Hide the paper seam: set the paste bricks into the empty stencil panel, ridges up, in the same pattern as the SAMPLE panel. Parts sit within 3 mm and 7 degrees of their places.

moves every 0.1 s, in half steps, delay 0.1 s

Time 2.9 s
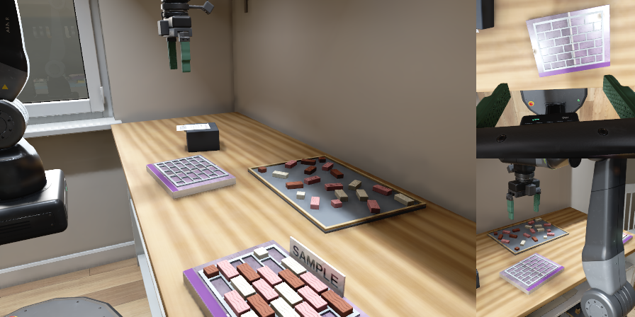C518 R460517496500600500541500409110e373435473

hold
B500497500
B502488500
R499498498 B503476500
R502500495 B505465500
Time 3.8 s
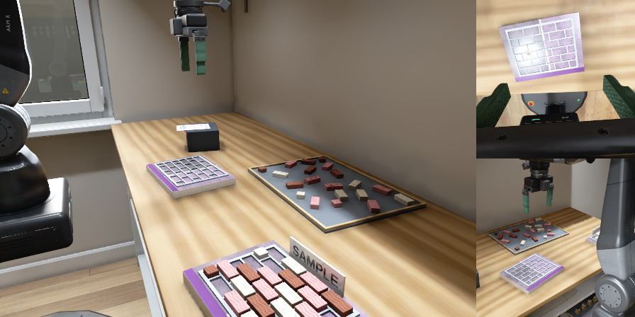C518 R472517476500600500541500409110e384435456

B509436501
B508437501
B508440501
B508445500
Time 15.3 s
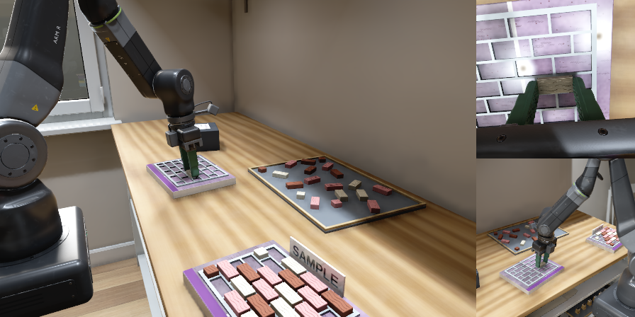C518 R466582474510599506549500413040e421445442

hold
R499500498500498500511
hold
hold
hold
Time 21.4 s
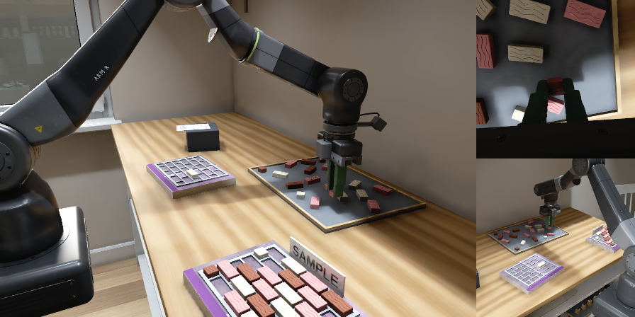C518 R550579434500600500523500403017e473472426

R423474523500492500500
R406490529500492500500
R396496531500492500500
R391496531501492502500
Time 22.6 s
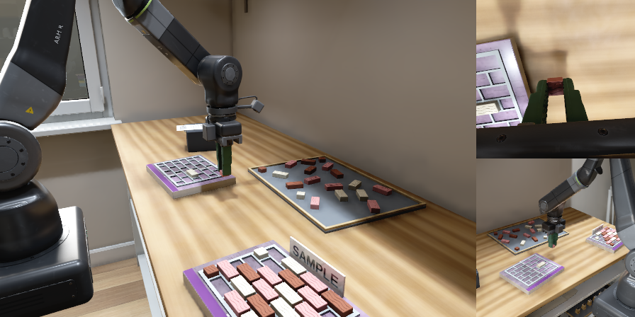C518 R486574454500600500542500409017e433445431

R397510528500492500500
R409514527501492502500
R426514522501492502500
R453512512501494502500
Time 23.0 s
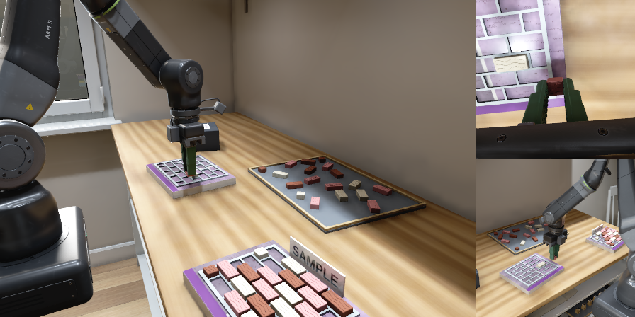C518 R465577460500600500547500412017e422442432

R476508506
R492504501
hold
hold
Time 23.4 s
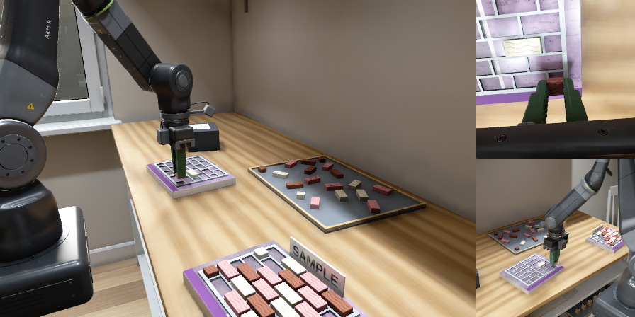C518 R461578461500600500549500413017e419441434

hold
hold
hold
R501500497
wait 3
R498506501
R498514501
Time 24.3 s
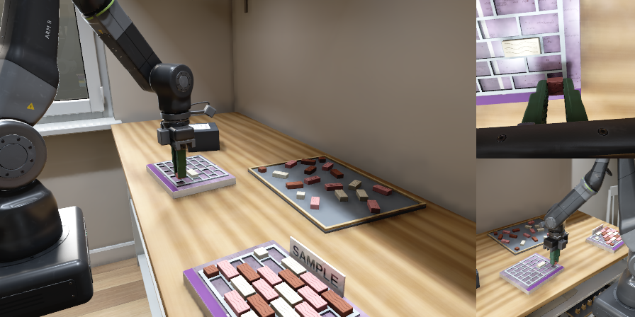C518 R461578461500600500549500413017e419441434

R499516498
R499512498
R499508498
R499506498
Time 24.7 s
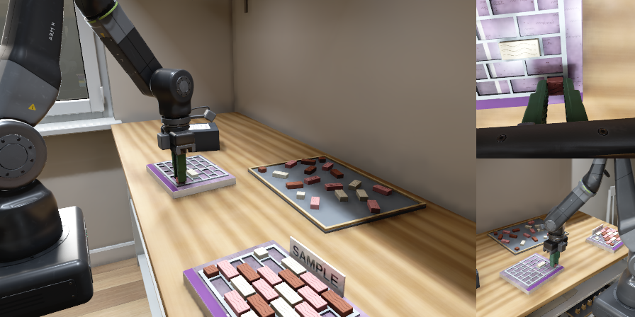C518 R461581461500600500549500413017e421443436

R499506498
hold
R500502500
R500500500
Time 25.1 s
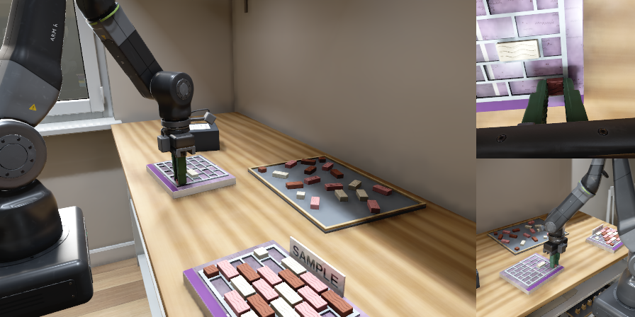C518 R461583461500600500549500413017e422443437

hold
hold
R499500498500500500511
hold
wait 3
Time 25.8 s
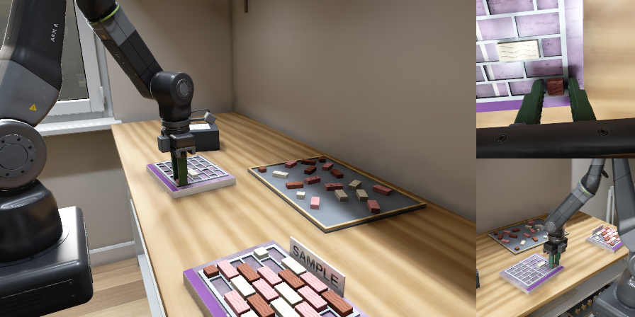C518 R461583461500600500549500413028e422443438

hold
R500494500
R500484500
R509474500500496500500
R525468502500488500500
R546470506500480500500
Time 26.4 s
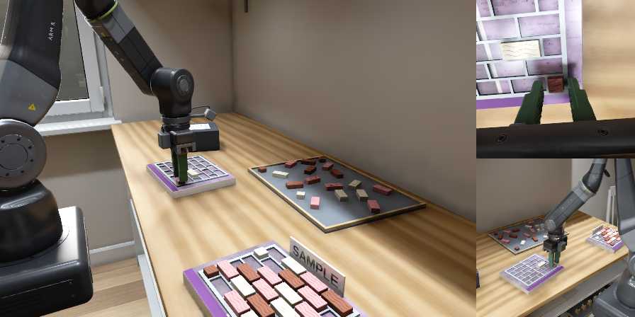C518 R462580461500600500550500413028e421442435

R571480512500472500500
R590490515500468500500
R600496515500466500500
R603498516501464497500
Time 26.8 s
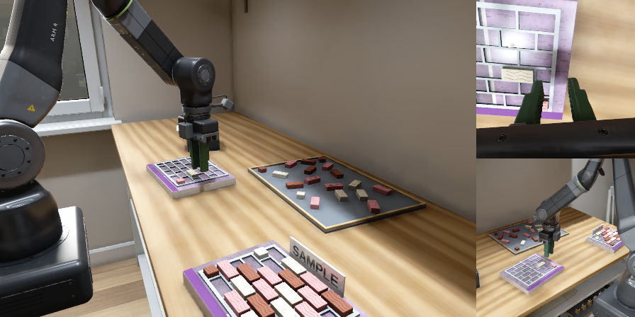C518 R476575464499600500566500425028e426444435

R606498517501464497500
R604498518499466498500
R604498518500466500500
R604496518500466500500
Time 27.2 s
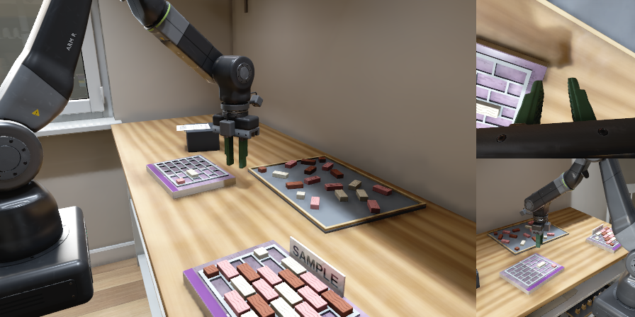C518 R499575467500600500583500445028e440451439

R606496517499464498500
R603498516501464497500
R603498516502466499500
R604498518500466500500
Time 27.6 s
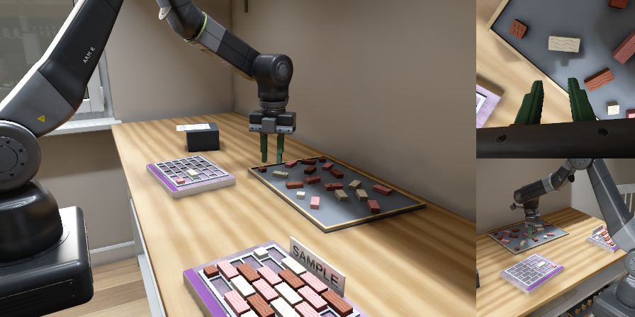C518 R522575471500600500595500469028e453461443

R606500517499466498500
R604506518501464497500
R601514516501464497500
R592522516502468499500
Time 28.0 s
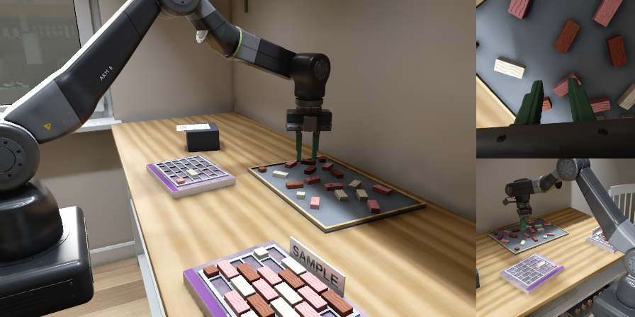C518 R546575475500600500600500495028e467476446

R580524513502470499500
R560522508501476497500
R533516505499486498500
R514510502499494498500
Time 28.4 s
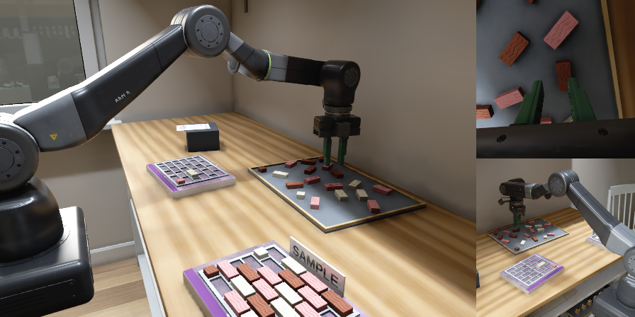C518 R563580478499600500598501518028e479495449

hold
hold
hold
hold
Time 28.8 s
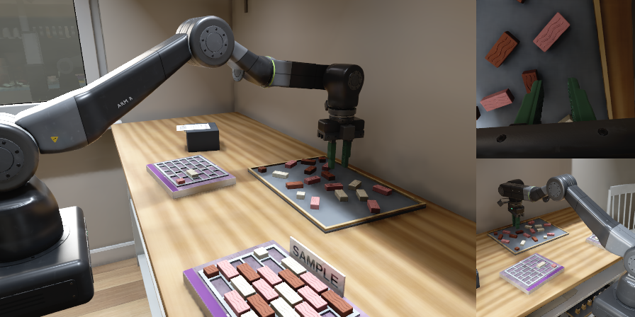C518 R565582479500600500598500520028e480499450

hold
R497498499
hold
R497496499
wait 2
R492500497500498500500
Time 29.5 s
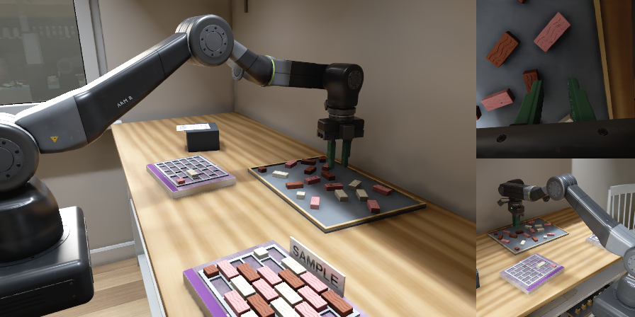C518 R565581479500600500598500520028e480498450

R484500494500494500500
R475498489500492500500
R470496487500490500500
R475496487502490499500
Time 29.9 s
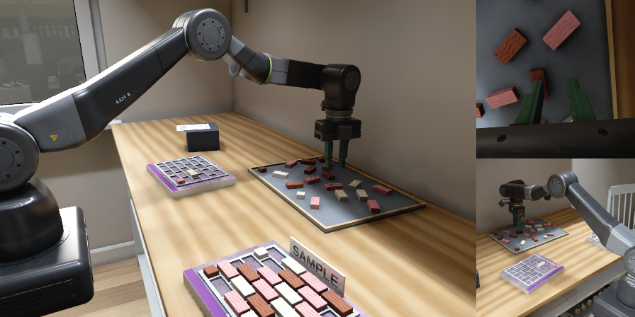C518 R562582477500600500597500524028e478494449

R481498491
R489500494500498500500
hold
hold
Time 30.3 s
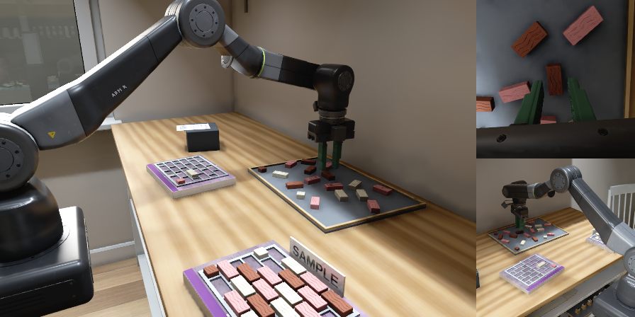C518 R558582476500600500596500528028e476489448

R497506499
R497514499
R497518499
R499516498
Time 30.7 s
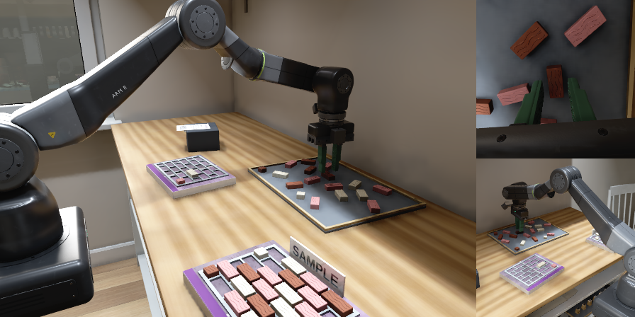C518 R558584476500600500596500528028e476490448

R499512498
R499508498
hold
hold
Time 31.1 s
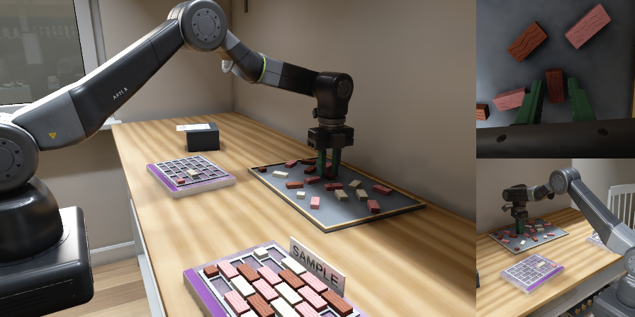C518 R558587475500600500596500528028e477491448

R498498501500498500472
hold
R497498499500500500500
hold
R499498498
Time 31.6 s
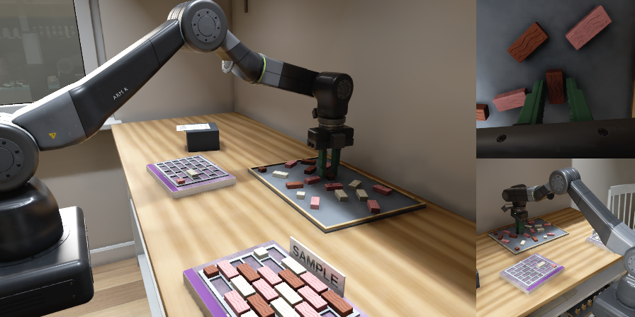C518 R558587476500600500596500529018e477491448

hold
hold
hold
R497484499
R496466500
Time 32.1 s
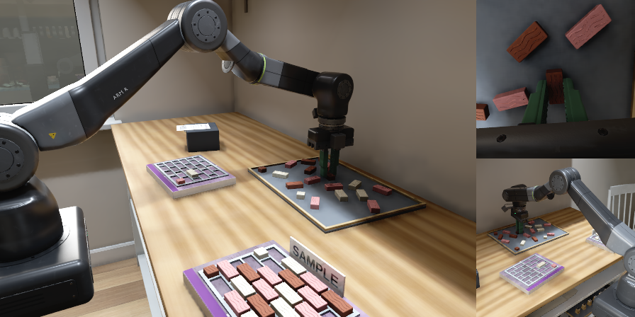C518 R558586475500600500596500529017e477491448

R485450500
R471446500500498500500
R448458501500494500500
R426476502500492500500
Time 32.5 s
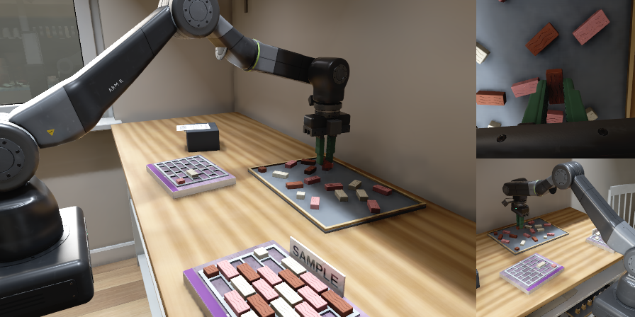C518 R554576476501600500595499530017e473484447

R411488502500492500500
R405494503501492502500
R402496502499492503500
R402496500498492501500
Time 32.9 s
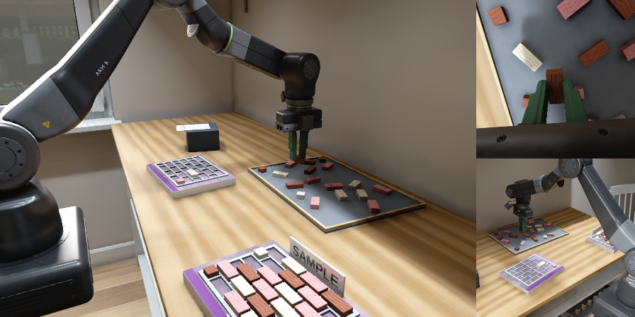C518 R535574476500600500593500536017e462470446

R400496502500492500500
R400498502500492500500
R402498502501492502500
R402500502501492502500
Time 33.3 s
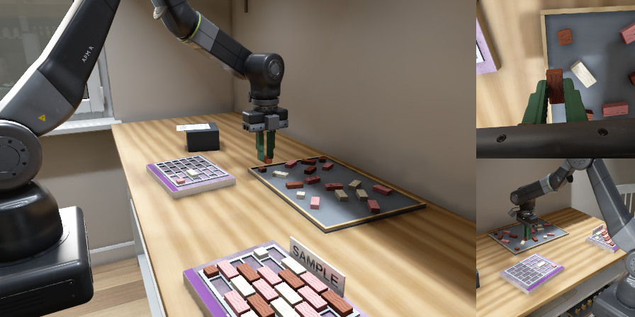C518 R513574477501600500591500542017e449459445

R404504501500494500500
R407510502500494500500
R418512501501492502500
R432512499501492502500
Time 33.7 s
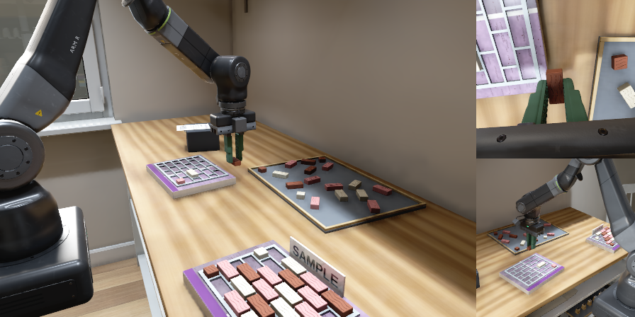C518 R493576478500600500589500546017e437452444

R456512500
R476508500500498500500
hold
hold
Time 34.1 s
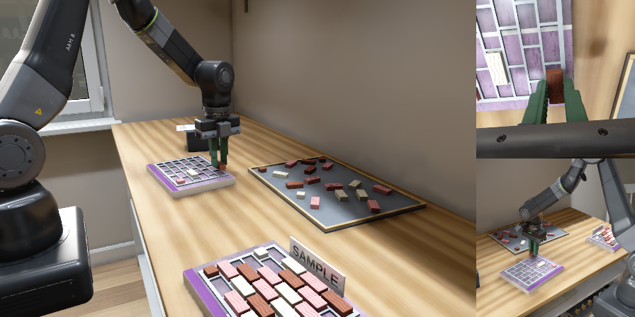C518 R484578478500600500587500549017e433450444

R497498499
hold
R499500498
R499506498
R498512496
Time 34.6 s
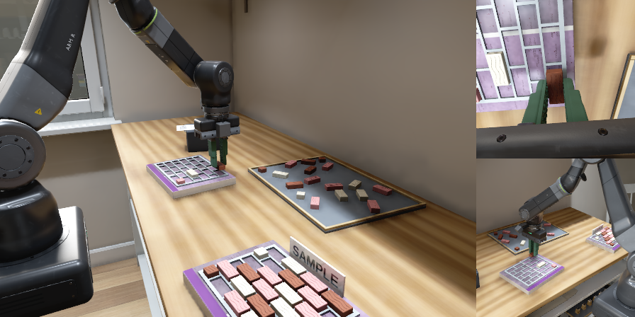C518 R484579478500600500587500549017e433450445

R497514497
R499512498
R500508500
R499506498
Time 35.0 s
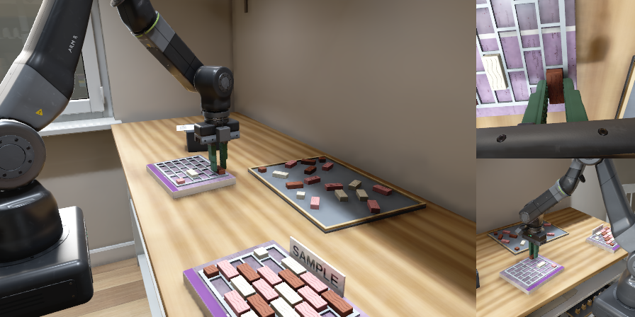C518 R484582478500600500587500549017e434451446

R497504499
R499504498
hold
R499500498
hold
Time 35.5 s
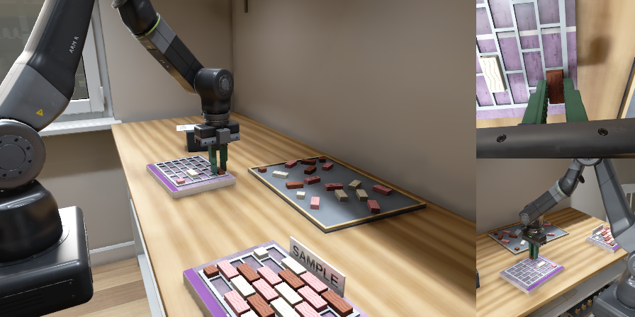C518 R484583478500600500587500549017e435452447

hold
R499500498500500500511
hold
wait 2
R499492498
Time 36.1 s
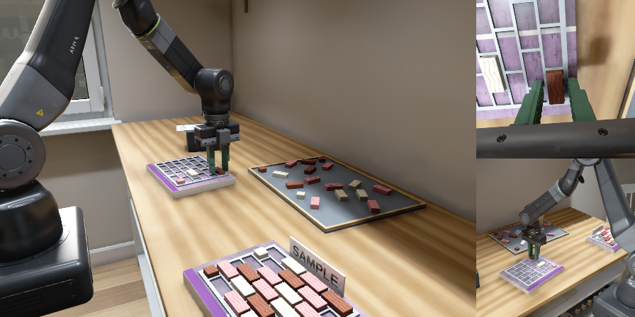C518 R484583478500600500587500549028e435452447

R499484498
R508474503500496500500
R523466507499488498500
R544468516500480496500
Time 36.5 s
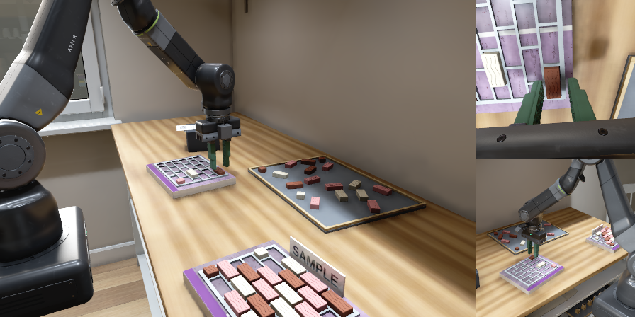C518 R486579478500600500586500551028e434451446

R566478526499472494500
R584488533499466492500
R597494536499464492500
R599496537499462492500
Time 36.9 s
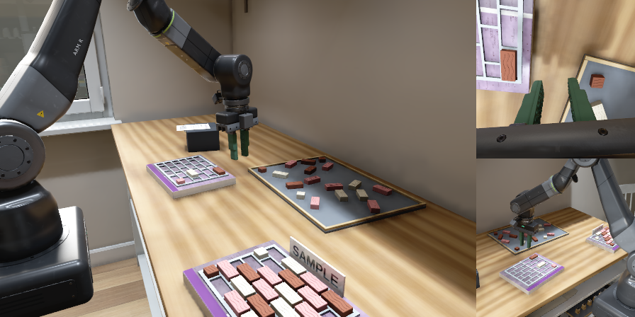C518 R501575485505600500572497569028e438454447

R599496537499462492500
R598496540499464492500
R600496539496464491500
R599498537496462491500
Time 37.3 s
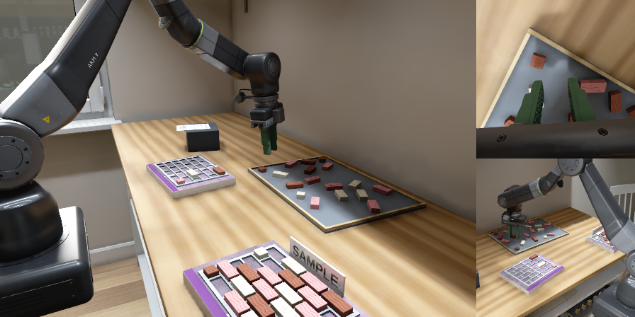C518 R524574493510600500550495587028e449464453

R599498537496462491500
R599504537496464491500
R598512538496464491500
R590518535494466492500
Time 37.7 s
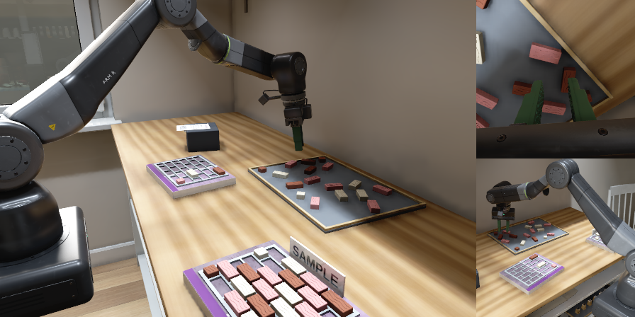C518 R546575502516599500523497597028e461479459

R576522530495468493500
R555522521498474495500
R533516511498484495500
R515508504
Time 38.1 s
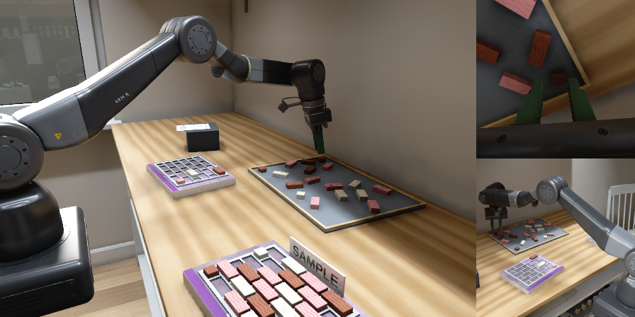C518 R561580508520598500502500600028e470498464

hold
hold
hold
R497506499
R498514501
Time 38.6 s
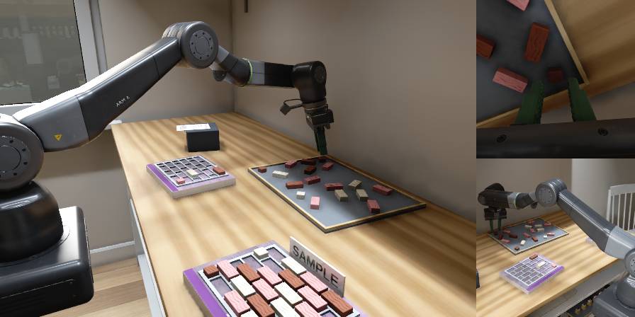C518 R562581508521598500500500600028e471500465

R500518500500498500500
R499516498
R498512496
R497508497
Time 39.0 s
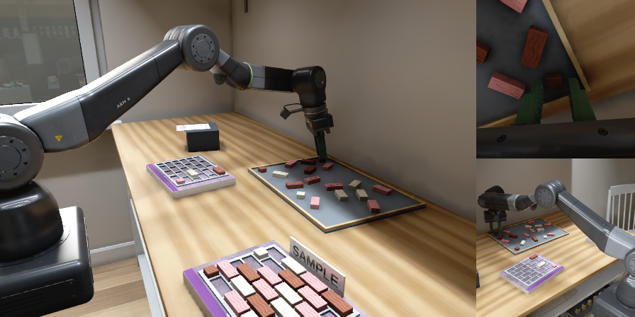C518 R562585508521598500500500600028e472502465

hold
hold
R500498500502500499472
hold
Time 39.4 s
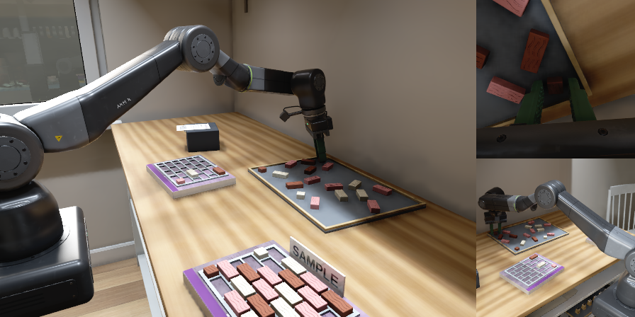C518 R562586508521598500500500600028e472502465

hold
hold
hold
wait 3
R499482498
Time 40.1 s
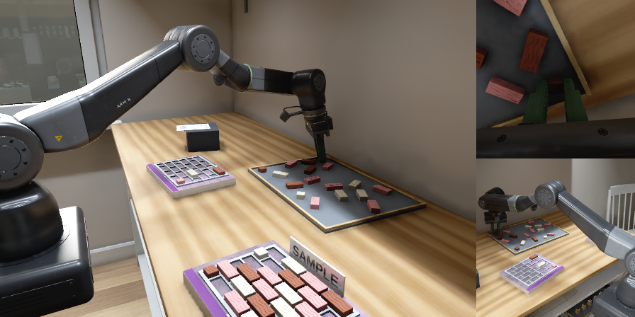C518 R562586508521598500500500600017e472502465

R497464497500502500500
R485450491500506500500
R471448484501510502500
R450458476501518502500
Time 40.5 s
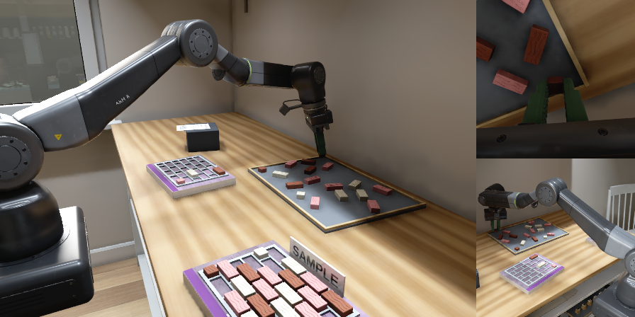C518 R561580508521598500502500600017e470498464

R431476467499526503500
R415488461499528503500
R409494457502530504500
R406498456501530502500
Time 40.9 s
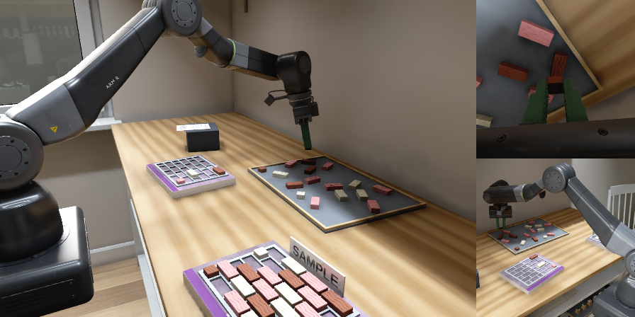C518 R547574501519598497519499598017e461481460

R405498454499530503500
R404498457499530503500
R404498457499530503500
R406498456499530503500
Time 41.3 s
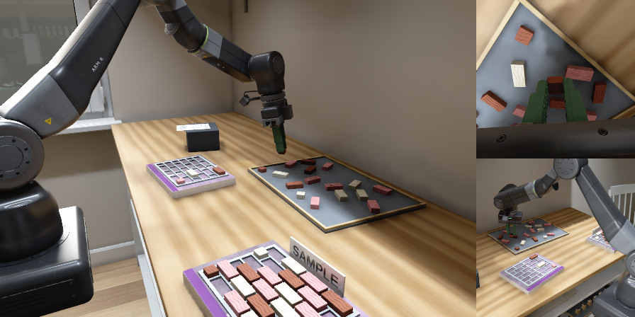C518 R526574492517598493541499591017e450466455

R406496456498530501500
R406498456498530501500
R406498456498528501500
R406498456500528500500
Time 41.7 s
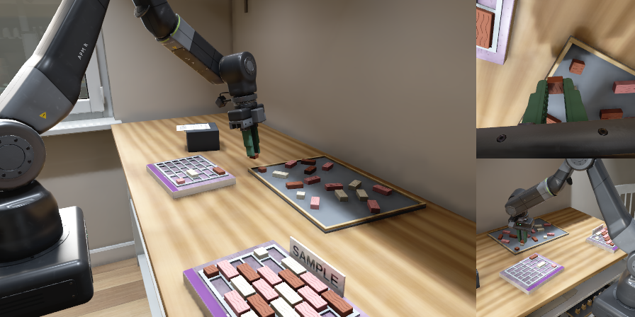C518 R506574483515598489560500580017e439456450

R406500456500530500500
R406506456498530501500
R410510459498530501500
R419512461497528499500
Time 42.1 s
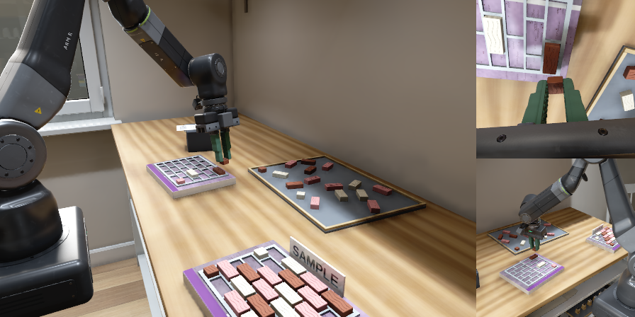C518 R486574474513598485576500565017e428449445

R435514467497524499500
R458512479500516500500
R478508490500508500500
R491504495
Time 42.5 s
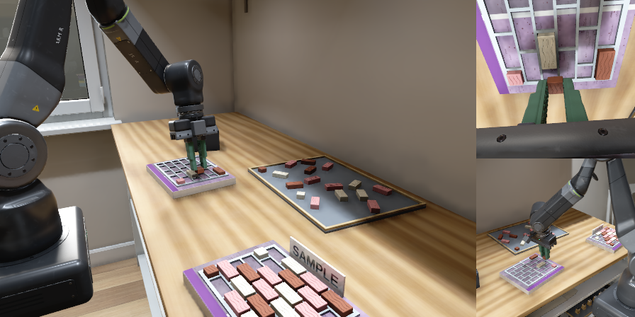C518 R472577467511598482586500550017e423446443

hold
hold
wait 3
R501500497
hold
